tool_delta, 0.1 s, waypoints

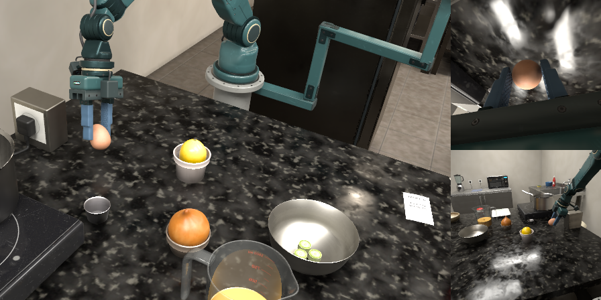R -203 602 912, 6 91 -40, 54 31 78, 42. Camera 672, 7 56 83, 99 -12 0

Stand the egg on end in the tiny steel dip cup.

R468465513495519470494
